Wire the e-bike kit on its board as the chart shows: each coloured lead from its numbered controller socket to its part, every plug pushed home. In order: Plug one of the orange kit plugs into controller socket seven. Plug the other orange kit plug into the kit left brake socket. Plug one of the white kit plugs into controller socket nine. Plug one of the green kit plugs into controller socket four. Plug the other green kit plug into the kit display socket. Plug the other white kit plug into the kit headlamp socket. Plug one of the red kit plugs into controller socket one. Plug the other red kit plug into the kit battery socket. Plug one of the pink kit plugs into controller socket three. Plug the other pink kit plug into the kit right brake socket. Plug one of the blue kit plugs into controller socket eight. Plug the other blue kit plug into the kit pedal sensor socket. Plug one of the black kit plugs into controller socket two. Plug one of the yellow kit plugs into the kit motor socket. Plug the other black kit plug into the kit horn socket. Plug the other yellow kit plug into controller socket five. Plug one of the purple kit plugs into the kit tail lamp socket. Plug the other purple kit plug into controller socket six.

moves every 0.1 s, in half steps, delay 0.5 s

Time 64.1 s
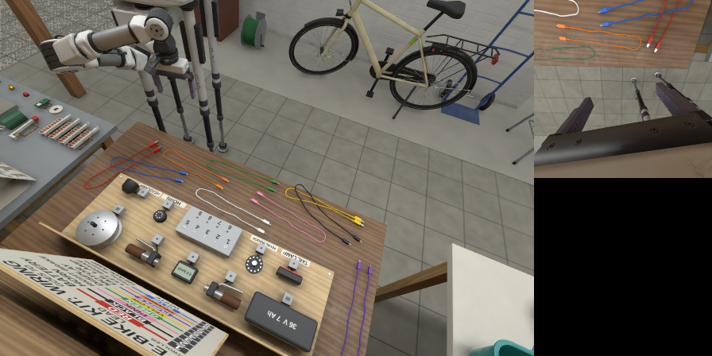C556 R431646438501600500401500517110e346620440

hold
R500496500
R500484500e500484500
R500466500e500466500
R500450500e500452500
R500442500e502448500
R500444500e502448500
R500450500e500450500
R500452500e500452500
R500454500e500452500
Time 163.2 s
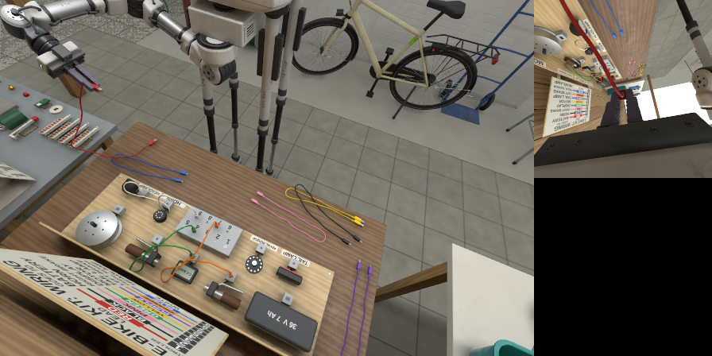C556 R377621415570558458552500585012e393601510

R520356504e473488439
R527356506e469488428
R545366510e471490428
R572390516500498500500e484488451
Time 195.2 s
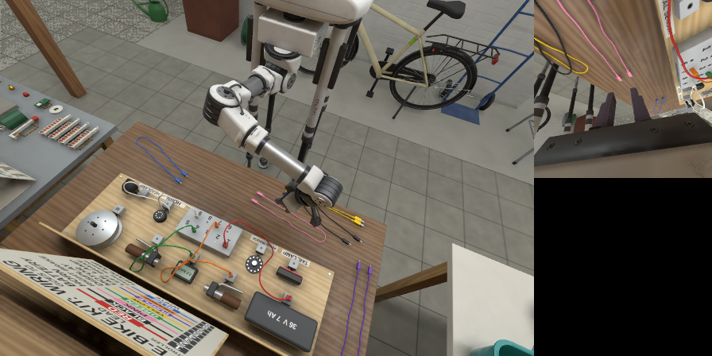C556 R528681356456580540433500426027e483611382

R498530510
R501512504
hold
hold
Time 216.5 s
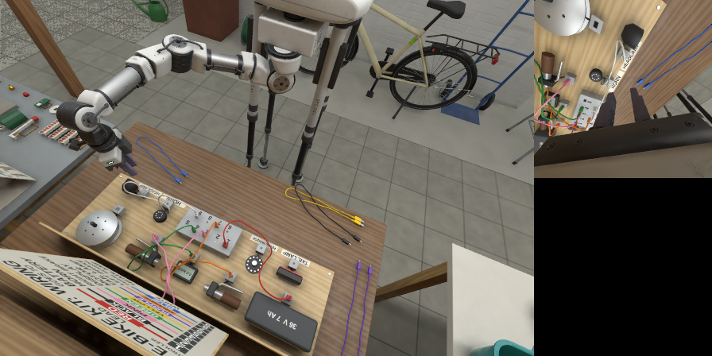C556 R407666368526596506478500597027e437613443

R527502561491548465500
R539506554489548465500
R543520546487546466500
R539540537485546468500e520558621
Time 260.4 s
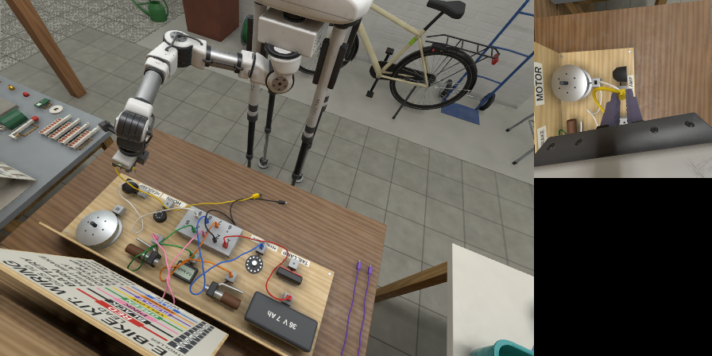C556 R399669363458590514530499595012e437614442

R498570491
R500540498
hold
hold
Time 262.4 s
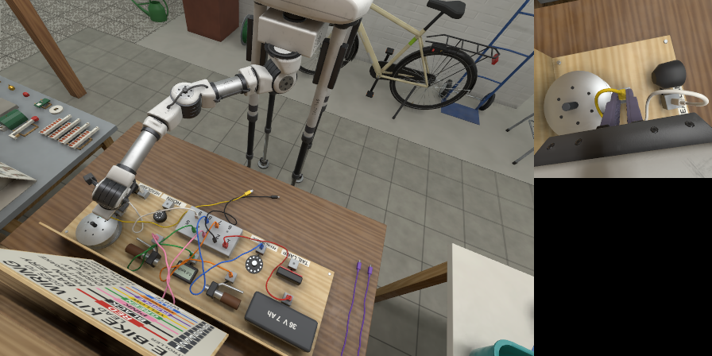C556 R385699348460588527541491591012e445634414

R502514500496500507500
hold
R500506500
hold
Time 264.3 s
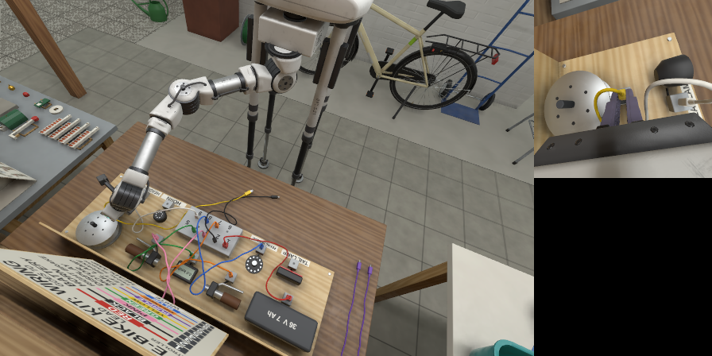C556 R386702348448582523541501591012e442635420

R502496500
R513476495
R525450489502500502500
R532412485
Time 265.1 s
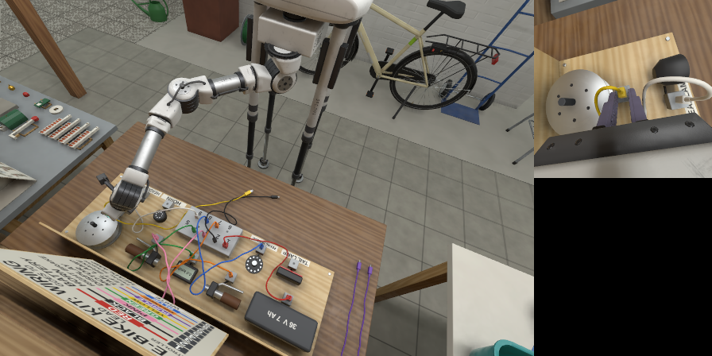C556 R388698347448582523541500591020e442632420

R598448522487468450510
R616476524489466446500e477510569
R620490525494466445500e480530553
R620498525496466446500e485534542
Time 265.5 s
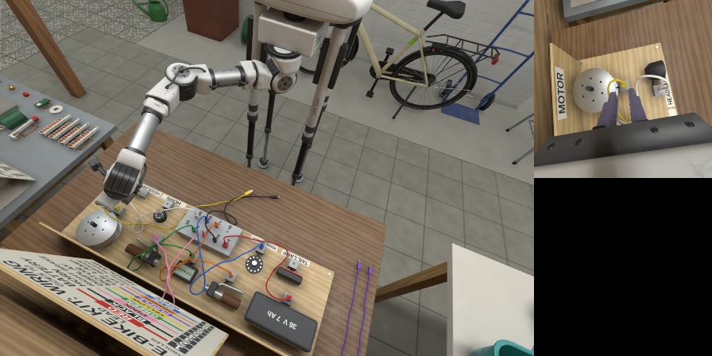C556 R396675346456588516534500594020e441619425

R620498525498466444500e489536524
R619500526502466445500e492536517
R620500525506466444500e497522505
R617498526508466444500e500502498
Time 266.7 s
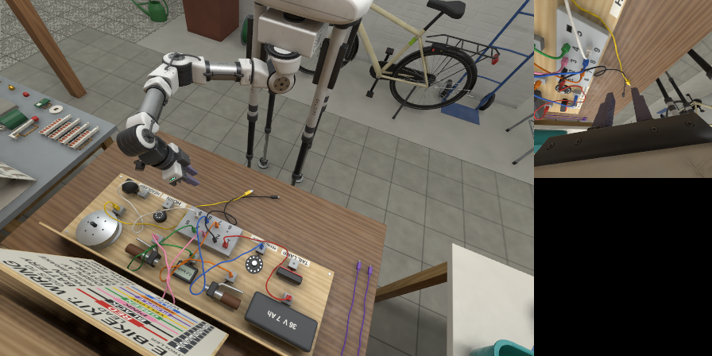C556 R464665360551584520465499593030e436624439

R515612505e509550477
R503592503500498500500
R500572500
R500534500
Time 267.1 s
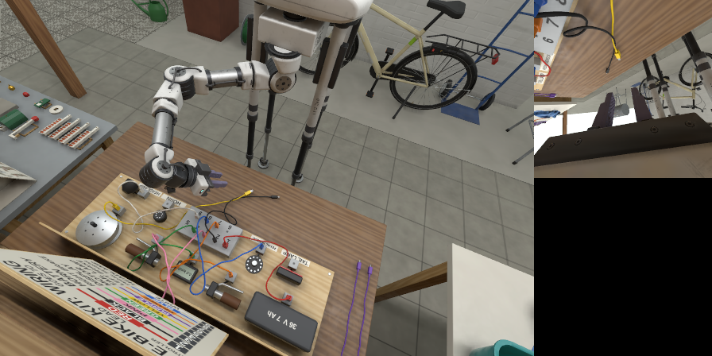C556 R482676364566561543445500584030e438634429

R500514500
hold
hold
R500500500
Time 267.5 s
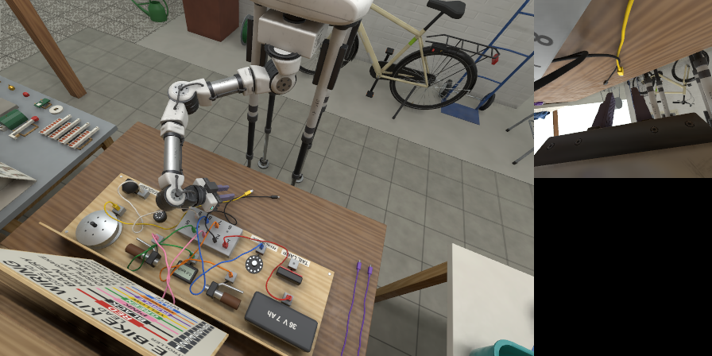C556 R484695364567557547443500582030e440643426

R509504504503500503497
R528514514508502508500
R542522522513502513500
R547526527517502514500
R545528526517502514500
R539530525513502513500
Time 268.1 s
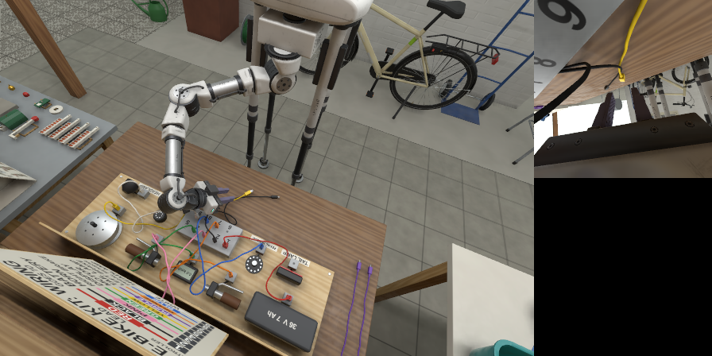C556 R484697364567558547443500582030e440644426

R532528521508502508500
R525524518
R517522514502500500500
R512516511
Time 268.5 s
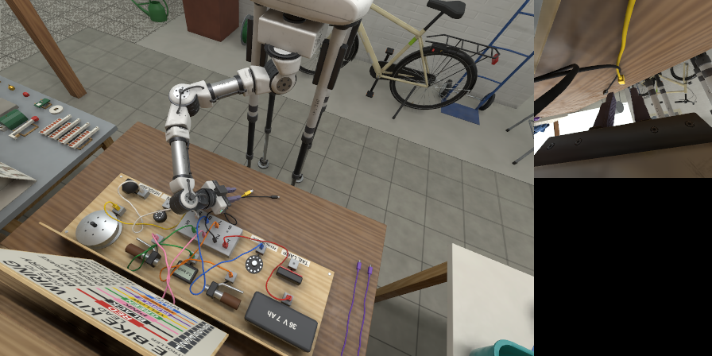C556 R492701369563558552445487582027e440644425

R507512506
R503506503
R502504502
hold
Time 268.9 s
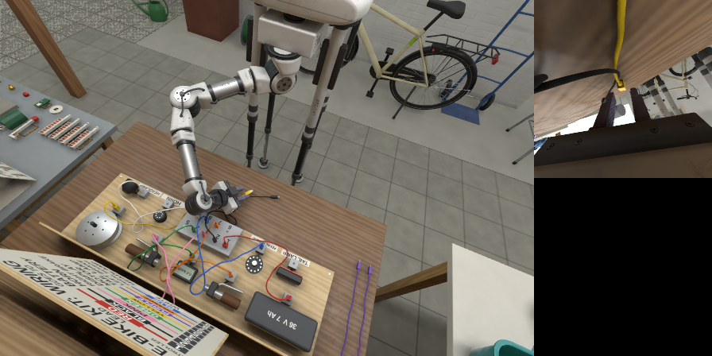C556 R498707373560558554446480582027e440646425

hold
R500500500500500500473
hold
hold
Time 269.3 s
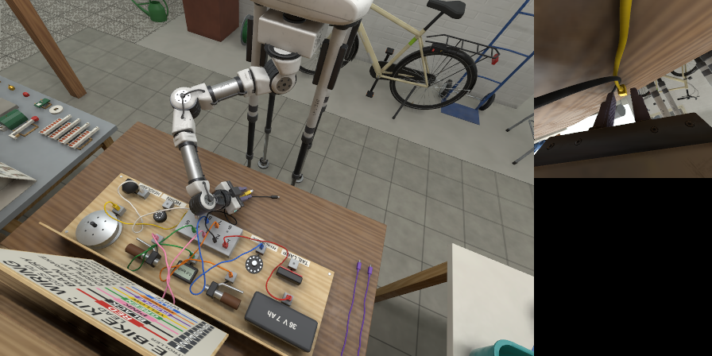C556 R500709374560558555446479582027e440646425

hold
hold
hold
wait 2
R497478503498500500500e493480511
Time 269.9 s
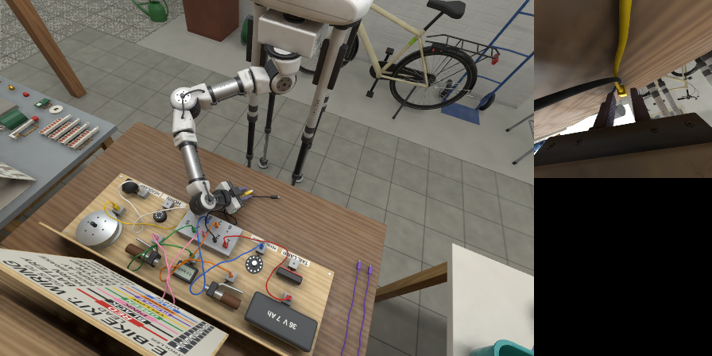C556 R500709374560558554446479582014e440647426

R494452507495502497500e489472520
R489420502490506492500e482462537
R487402495489510485500e483468541
R484392488489516483500e482468545
R483386486492520482500e486468546
R481390485494522482500
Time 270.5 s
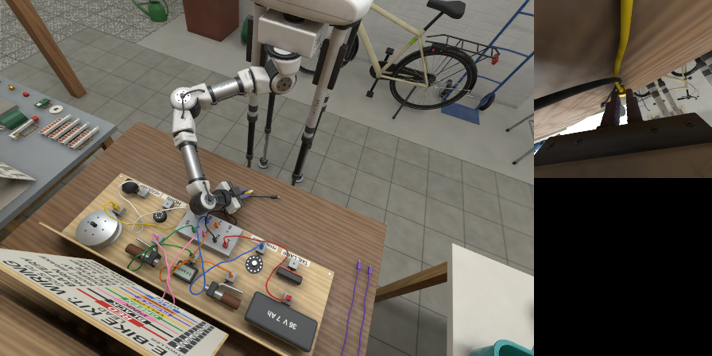C556 R499706375560559554446480582012e439644427

R479386483494520482500
R481400485497520485500
R480406487499518485500
R484426490500512490500e498468516
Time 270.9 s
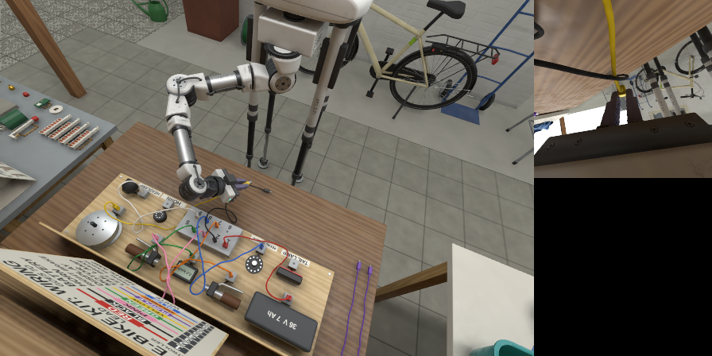C556 R496687373570557544452492587012e436637436

R487446493501506494500e500468508
R495470495e502482502
Re500496500
R500502500500500500500
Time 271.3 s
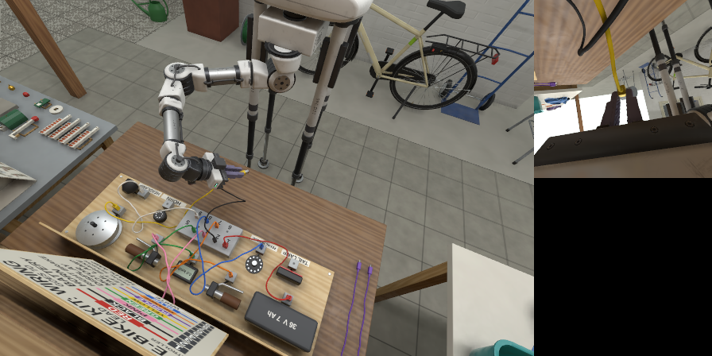C556 R492665371581550532464499593012e434632443

hold
hold
hold
hold
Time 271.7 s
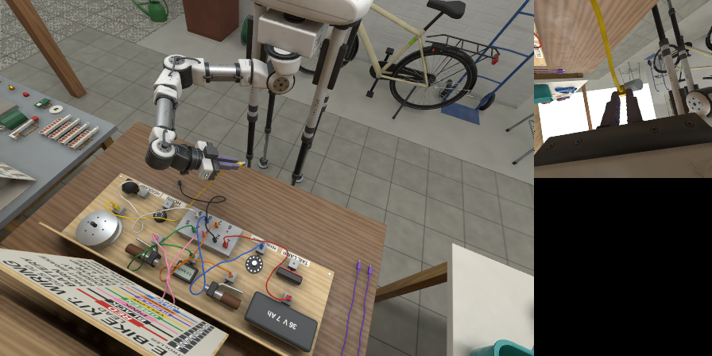C556 R490656370584547528468500595012e434628444

hold
hold
R499510522
R499522551500494502500
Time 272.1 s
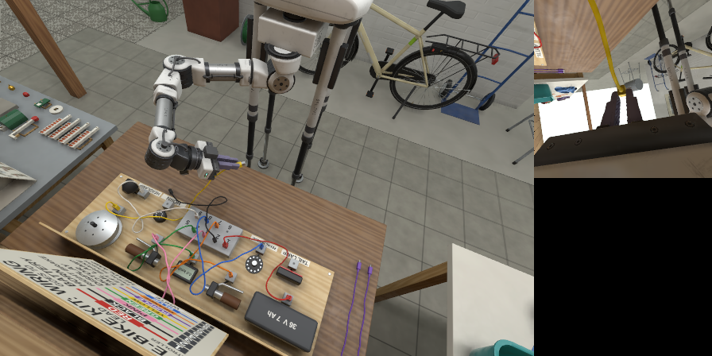C556 R490656370584547528468500595012e434628444

R498544582499484506500
R497564596496472509500e494518546
R497590589495464511500e495526532
R496606573495462511500
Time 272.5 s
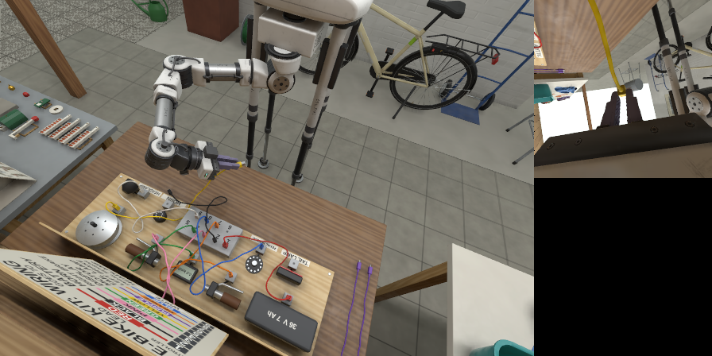C556 R490656370584547528468500595012e434629445

R495622548496468509500e501546494
R496622526494476507500e503546484
R497618514497486505500
R496608509
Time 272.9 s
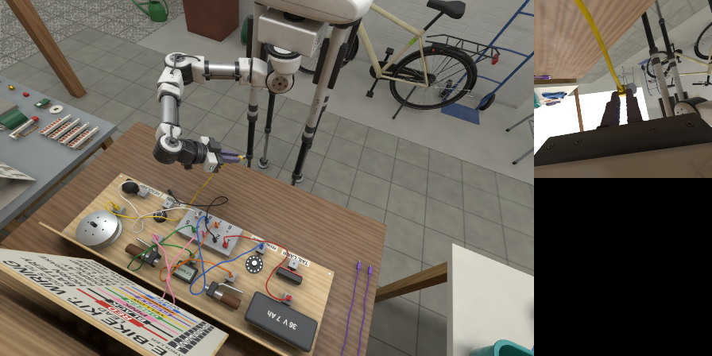C556 R490666386577551537456501590012e433632455

R496586507
R499564504
R500540502
R500528500
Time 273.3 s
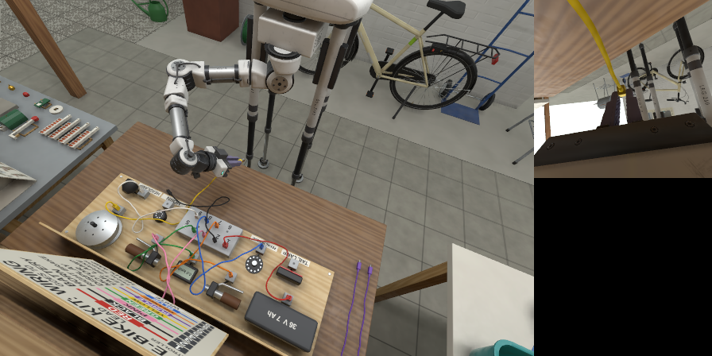C556 R489690394566556550439500579012e433643453

R498516500
R500512500
hold
hold
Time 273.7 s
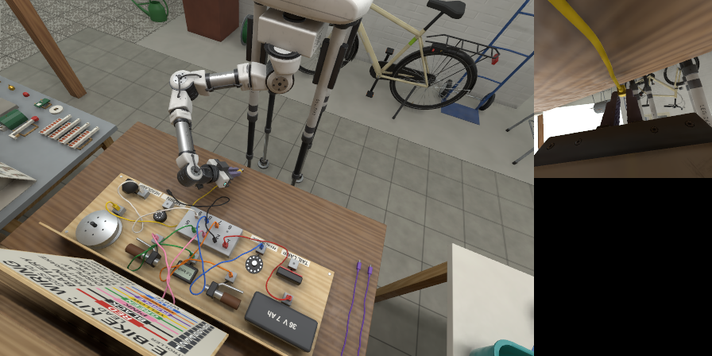C556 R489706396565557551438500579012e435650452

hold
R500502500500500500512
hold
hold
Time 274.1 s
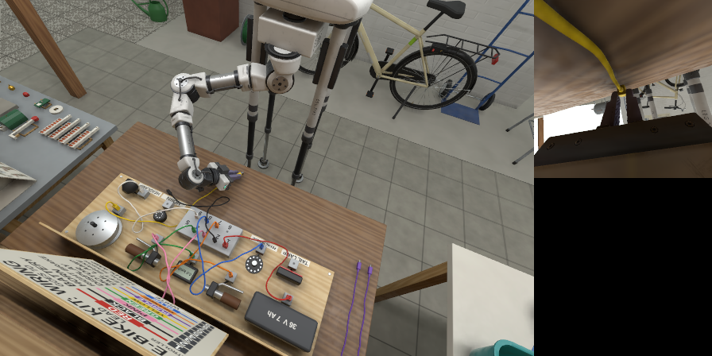C556 R489709396565557551439500579012e435651452

hold
R498494500
R490472492498502502500
R477448483497508503500
R470432477493522511500
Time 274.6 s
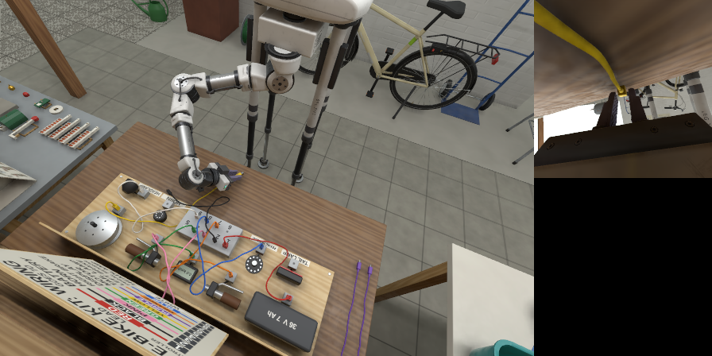C556 R489710395565557551439500579024e435651452

R470430477490538518500e490440553
R475438482487550524500e493436578
R481448485488556528500
R485456486489560530500
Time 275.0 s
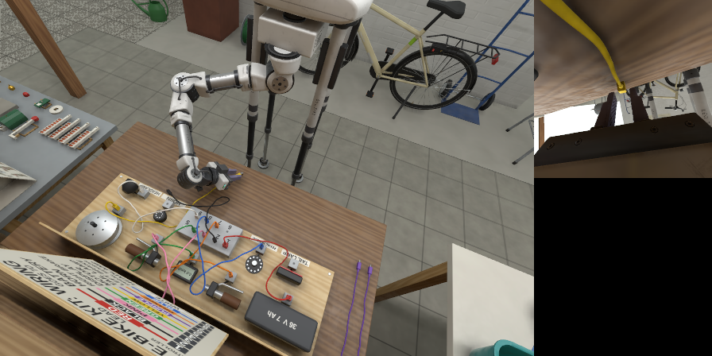C556 R487705394565558549440500580024e434649453

R487456487493560533504
R485456486497560532500
R485456486499560531500
R483456486502560529500
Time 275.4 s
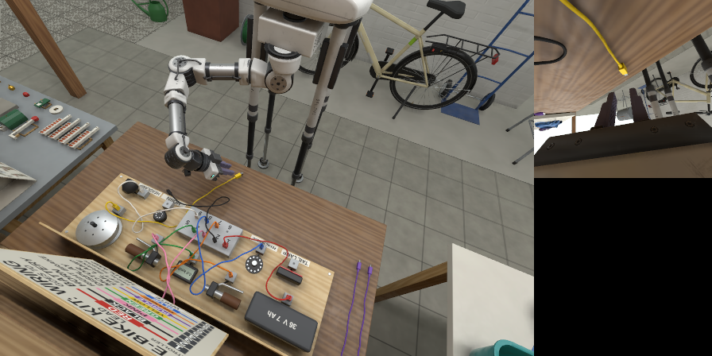C556 R481692390566572523468499595024e433636466

R483454486506562530500
R481454485510562527500e525412510
R481454485511562525500e518442502
R481454484514562521500e504480491
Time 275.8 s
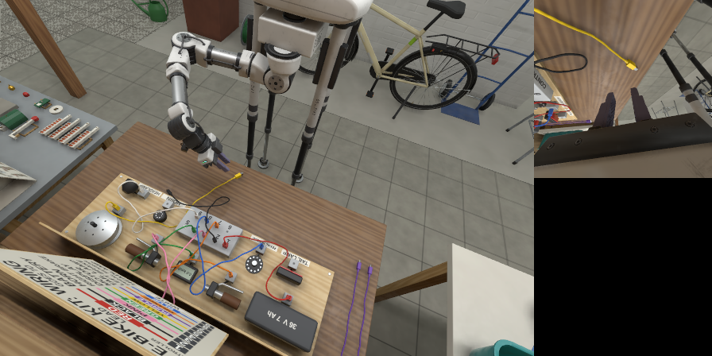C556 R478683387552586496509499600028e436622479

R482454482514564520500e501484478
R482452478516564518500e496486464
R485452476517566516500e490498451
R492454472516566512500e487506440
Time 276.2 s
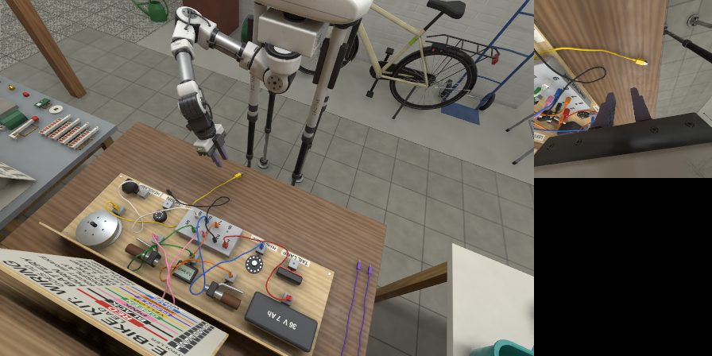C556 R475674385529594484550500587028e440605482

R497460467517566508500e489502430
R506466462515566505500e495494423
R515472458514568503500e497500420
R522482456510568502500e505490423
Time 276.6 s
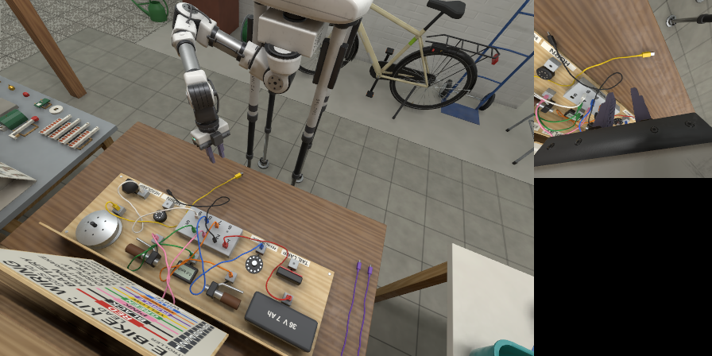C556 R471664381510598486582500557028e440603476

R526490455508568502500e504496425
R522496456506568501500e505500431
R514500456502568498500e508498444
R490502461500568500500e510490465
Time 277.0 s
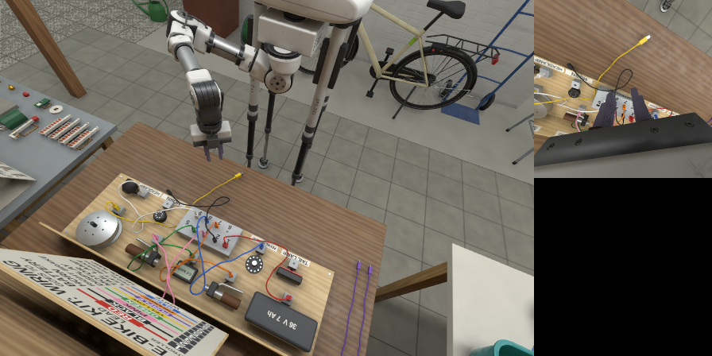C556 R472657374501600494599500514028e438603461

R470500471498568502500e500510484
R452500483495568503500e493516503
R442500495493568505500e496504520
R438498505494568507500
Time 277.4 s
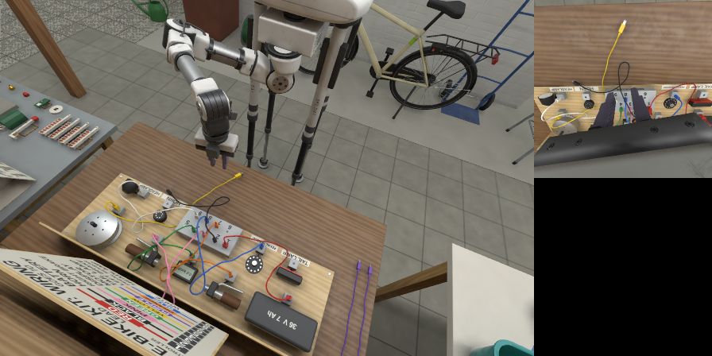C556 R477656365500600499594500467028e439603448

R441498509494568509500e502484529
R442500512493566513500e495504521
R442500512493566515500e497504516
R444498512494566517500e504488509
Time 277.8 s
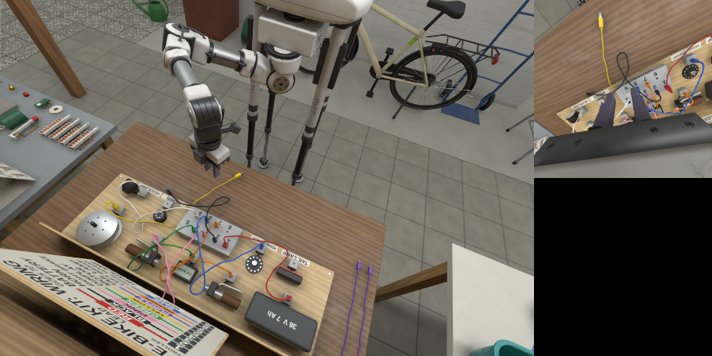C556 R468656360497600497569500427028e439604447

R444496512498566520500e508480500
R446498511499564522500e503498486
R447500509501564523500e503500478
R449504509505564524500e508488471
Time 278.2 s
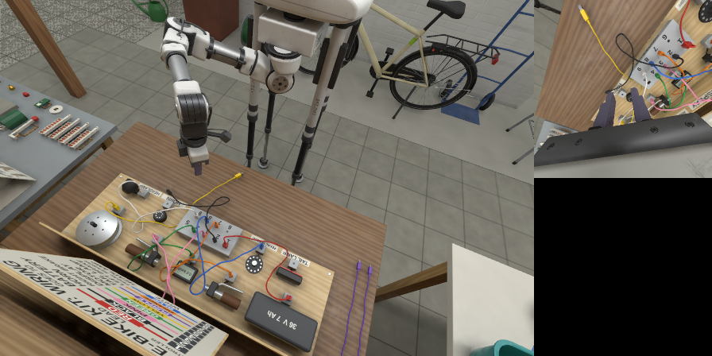C556 R457656362488599496529500404028e438603452

R451504510507564524500e513480462
R453512510509564523500
R455518508511564523500
R461528508516562522500e518496436
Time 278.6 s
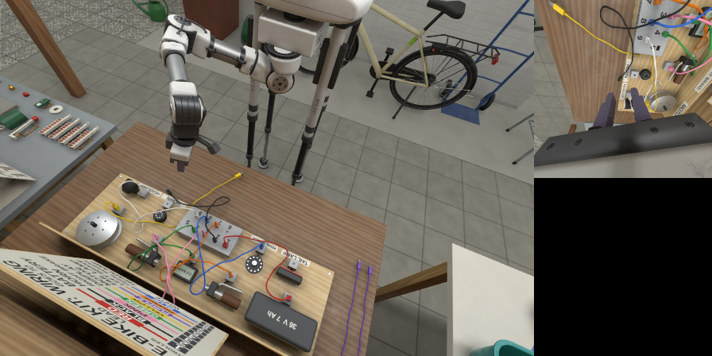C556 R446656365474597504483500401028e439601451

R470532506516558520500e517506434
R481524504511538513500e512506456
hold
hold
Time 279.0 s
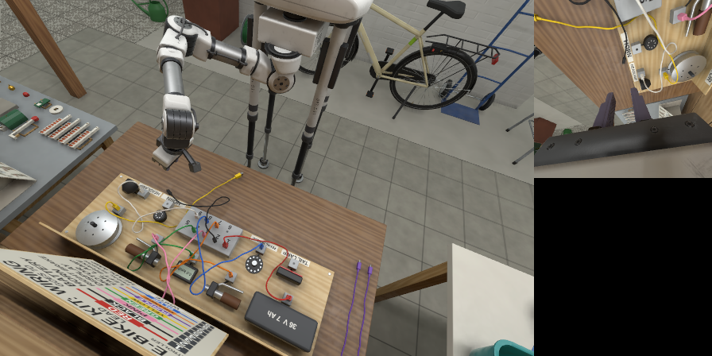C556 R436658367466591524442500419028e442599442

hold
hold
hold
R492546500505514503500
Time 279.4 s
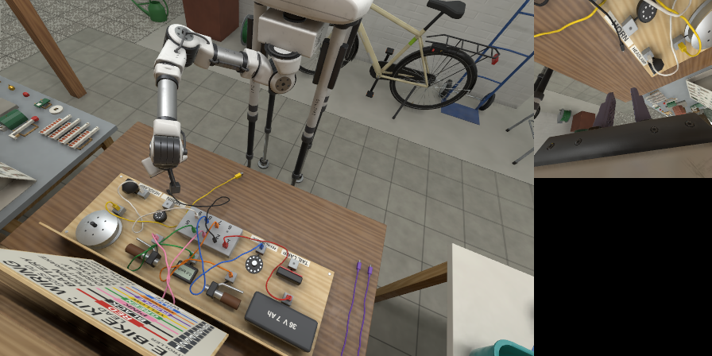C556 R432663367467585541422500438028e444599433

R485594501509528506500
R487628501509524506500
R494624501e494556472
R498602502e500530480
R500574500
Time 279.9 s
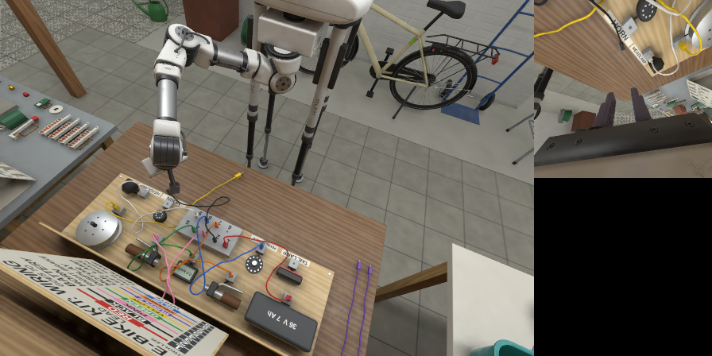C556 R432663367467585541422500438028e444600432

R500540500
hold
R500500500
hold
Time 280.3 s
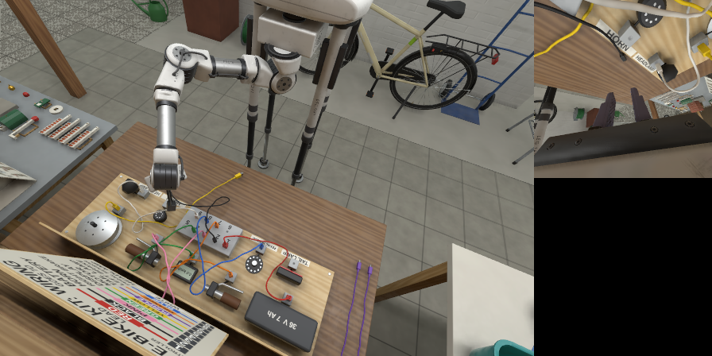C556 R430687368470582550414500449028e443612425

hold
R492508507500490500497
R484520517498478498497
R476544523498470498500
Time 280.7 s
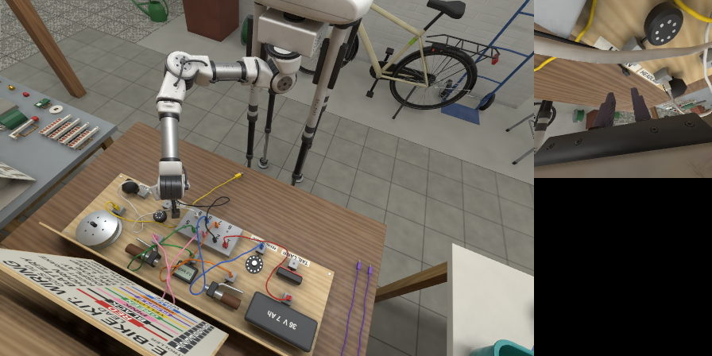C556 R430694368470582550414500449028e443614424

R474562523498470498500
R485562513498478500500
R492546507
R500528500
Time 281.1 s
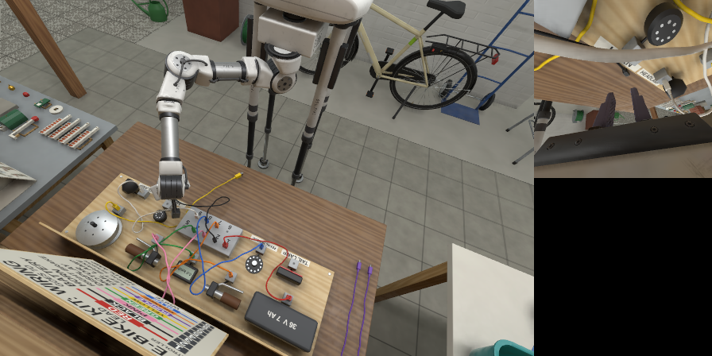C556 R429695368468582548417500445028e442614426

R500518500
R504510501
R505504505
R510500508
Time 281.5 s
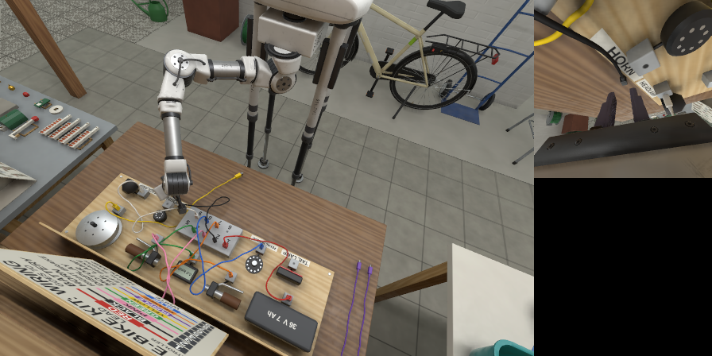C556 R425706372461583541427500431025e440617429

R511500513
R515500514
R515500514
R514500511
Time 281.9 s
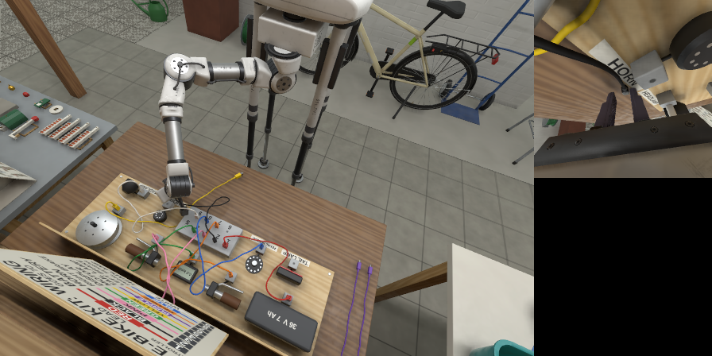C556 R425709372461583541427499431025e440618429

R510498508
R510482500
R513464489500500500503
R525450469
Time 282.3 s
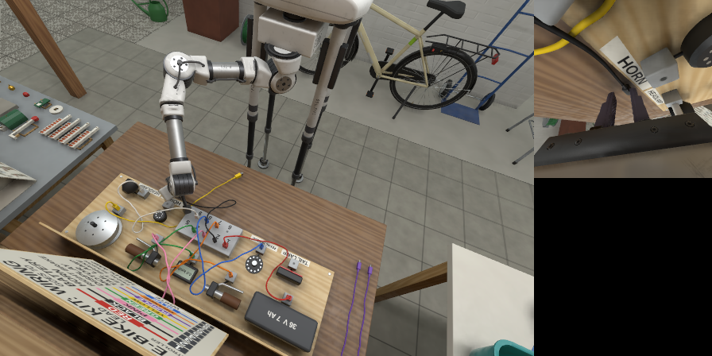C556 R428709375461583540427499431025e439618431

R537450455
R537460453
R531474464
R517486479
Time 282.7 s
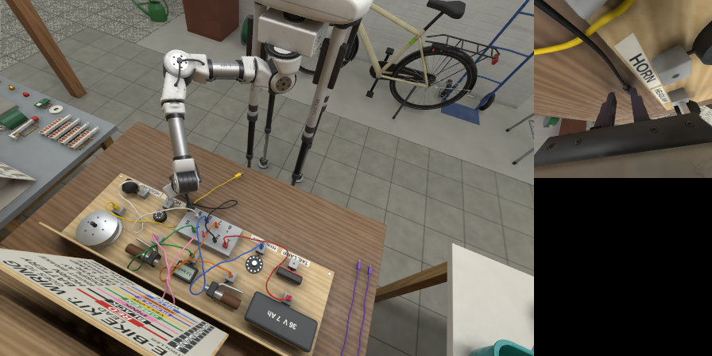C556 R430707375461583540427499431025e440615431

hold
hold
hold
hold
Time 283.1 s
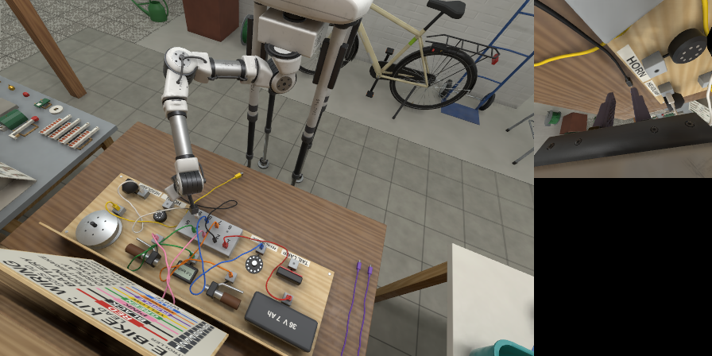C556 R437698367461583540428499431028e443612425

hold
R480508516505490503494
R459520530508478508500
R443544543511470513500
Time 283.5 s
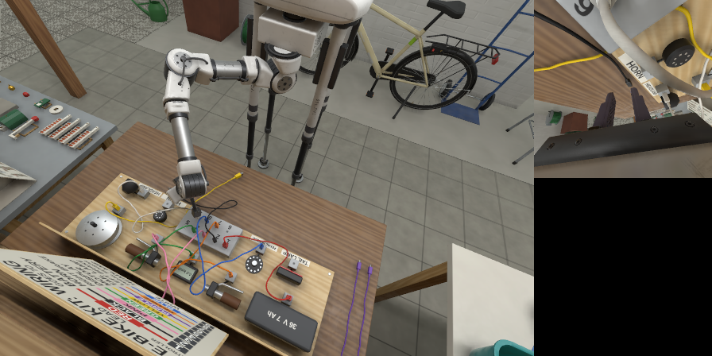C556 R438697366461583540427499431028e443612424

R443560543511470515500
R461562530508480510500
R483550513
R496532501
R500520498
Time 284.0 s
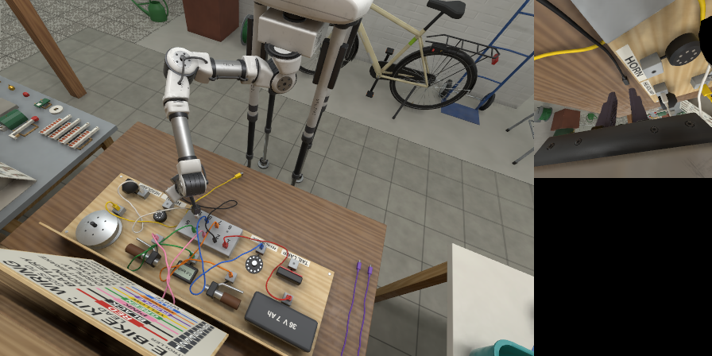C556 R431701371452579539436500423022e442612426

R500510500
hold
hold
R500506500500500500478
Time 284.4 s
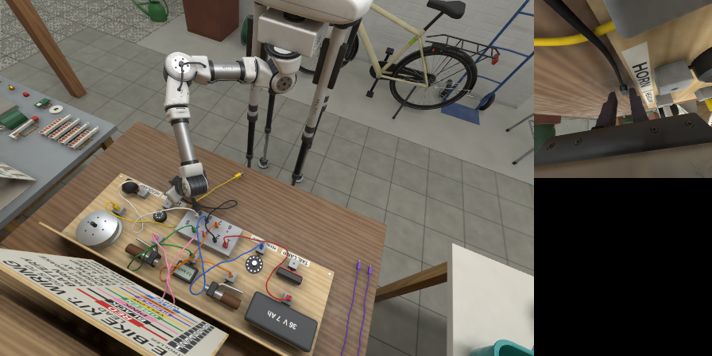C556 R426712374445575537443500418022e441617427

hold
hold
hold
hold
hold
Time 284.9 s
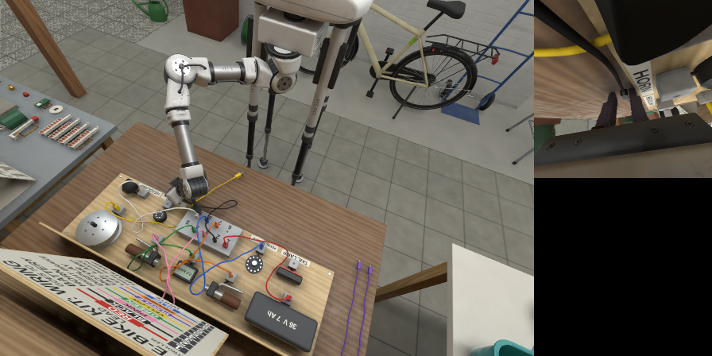C556 R426712374445575537443500418022e441617426

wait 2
R500476500
R502444500500500500500
R500402500
R502380498500502500500
R500370498497504493500
